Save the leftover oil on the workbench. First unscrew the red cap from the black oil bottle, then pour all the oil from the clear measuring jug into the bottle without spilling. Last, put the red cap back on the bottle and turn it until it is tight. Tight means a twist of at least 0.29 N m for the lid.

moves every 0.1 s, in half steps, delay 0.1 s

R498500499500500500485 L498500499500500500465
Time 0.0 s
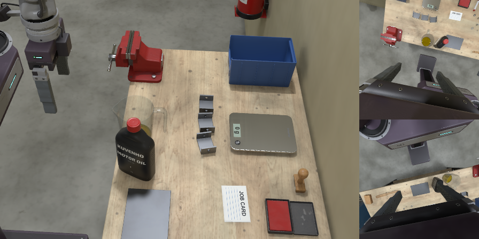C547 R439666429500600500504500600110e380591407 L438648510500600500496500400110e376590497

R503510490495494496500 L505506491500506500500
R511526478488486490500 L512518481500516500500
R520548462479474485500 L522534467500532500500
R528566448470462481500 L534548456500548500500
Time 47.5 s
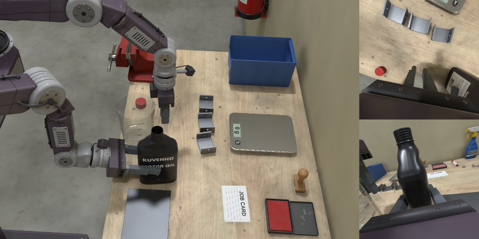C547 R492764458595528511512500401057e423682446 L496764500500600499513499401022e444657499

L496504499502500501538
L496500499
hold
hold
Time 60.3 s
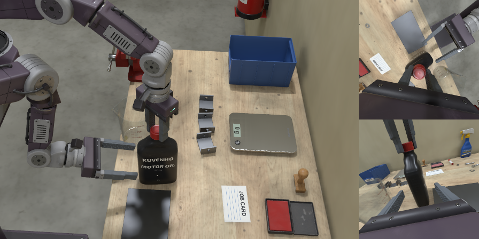C547 R472758452595529515513507401095e419677452 L491732457500600501427499569039e437637475

R474472421537516515500 L496490499
R490470414537524517500 L489482503498504499500
R504468411532532518500 L474478509500520500500
R509464413530536517500 L459480513500534500500
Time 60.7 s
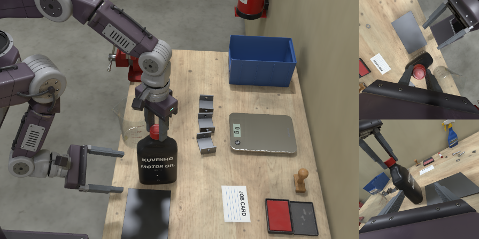C547 R468753436592537512498534406095e428669443 L490731458500600500429500571039e435632476

R511464422528538517500 L454486515500542500500
R510466432525536516500 L458490515500544500500
R507472450517530513500 L462492516502546501500
R504478466512522510500 L462494516501544502500
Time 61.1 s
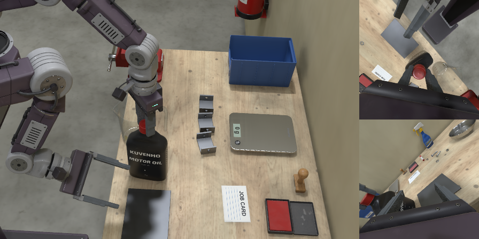C547 R470745420588548497470549418095e433653433 L482729461501600500455501589039e431624477

R501486484507512504500 L462498514499534502500
R500494494502506501500 L467502511500522500500
R498498499 L479508508500510500500
L489510503
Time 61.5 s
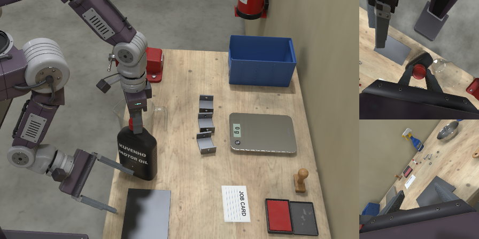C547 R471743417586551492462552423095e433650432 L475730464501600500476500597039e429620478

L496506501
L499502498500500500531
hold
hold
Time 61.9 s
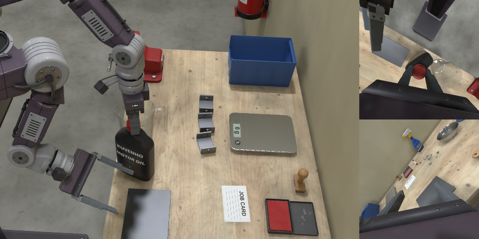C547 R471743417586551491462552423095e433650432 L475732464500600500476500597039e429621478

hold
hold
L498500501
L498496501
